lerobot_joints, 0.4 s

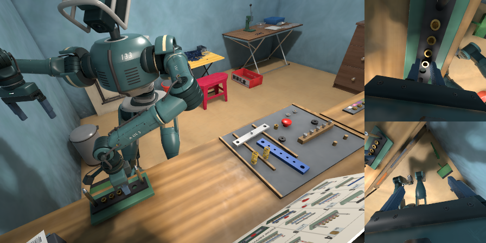R joints 128 66 -103 126 -65 99 -119, 330 -255 310, 0 0 -100, 0 -100 0, 110. L joints 89 18 -110 88 89 -69 11, 461 46 50, 0 -1 -100, -86 -51 0, 26. Torso joints 324. Base. Camera 826 359 623, -79 -13 -60, -7 99 -13
{"right_j1.pos": 127.8, "right_j2.pos": 65.5, "right_j3.pos": -102.9, "right_j4.pos": 125.9, "right_j5.pos": -64.8, "right_j6.pos": 98.5, "right_j7.pos": -119.5, "right_grip.pos": 100, "left_j1.pos": 88.7, "left_j2.pos": 17.7, "left_j3.pos": -110.5, "left_j4.pos": 88.3, "left_j5.pos": 89.5, "left_j6.pos": -68.8, "left_j7.pos": 11.4, "left_grip.pos": 24, "t1.pos": 323.9, "forward.pos": 0.0, "left.pos": 0.0, "turn_left.pos": 0.0}

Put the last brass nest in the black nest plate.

{"right_j1.pos": 128.0, "right_j2.pos": 65.4, "right_j3.pos": -102.8, "right_j4.pos": 125.8, "right_j5.pos": -64.6, "right_j6.pos": 98.7, "right_j7.pos": -119.5, "right_grip.pos": 100, "left_j1.pos": 97.1, "left_j2.pos": 20.6, "left_j3.pos": -106.6, "left_j4.pos": 93.3, "left_j5.pos": 96.2, "left_j6.pos": -75.7, "left_j7.pos": 11.5, "left_grip.pos": 24, "t1.pos": 322.3, "forward.pos": -0.1, "left.pos": 0.2, "turn_left.pos": 0.0}
